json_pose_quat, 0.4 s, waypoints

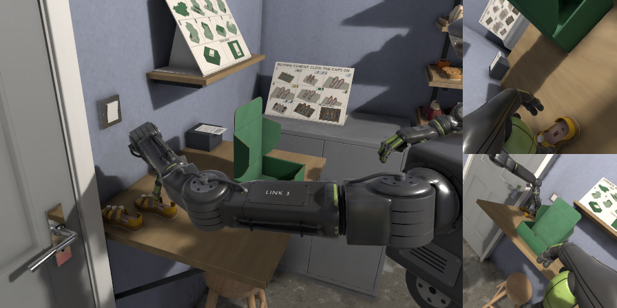R 348 -240 1053, 18 29 -94, 54 77 34, 72, tips 15 3 124, 24 90 126, 6 90 125, -10 40 66, -22 39 59. L 634 385 989, 15 16 -98, -50 86 7, 62, tips 15 -9 124, 24 -86 125, 6 -85 125, -10 -40 66, -21 -39 60. Base. Camera -236 701 1515, 78 -48 -41, -52 -86 1
{"right": {"position": [0.348, -0.240, 1.053], "rotation": [0.042, 0.293, 0.940, 0.168], "gripper": 0.072, "thumb": [0.015, 0.003, 0.124], "index": [0.024, 0.090, 0.126], "middle": [0.006, 0.090, 0.125], "ring": [-0.010, 0.040, 0.066], "little": [-0.022, 0.039, 0.059]}, "left": {"position": [0.634, 0.385, 0.989], "rotation": [0.092, -0.256, 0.960, 0.060], "gripper": 0.062, "thumb": [0.015, -0.009, 0.124], "index": [0.024, -0.086, 0.125], "middle": [0.006, -0.085, 0.125], "ring": [-0.010, -0.040, 0.066], "little": [-0.021, -0.039, 0.060]}, "base": [0.000, 0.000, 0.000]}

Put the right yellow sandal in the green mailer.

{"right": {"ring": [-0.010, 0.040, 0.067], "little": [-0.021, 0.039, 0.060]}, "left": {"position": [0.642, 0.390, 0.940], "rotation": [0.092, -0.252, 0.961, 0.060], "middle": [0.006, -0.086, 0.125]}}
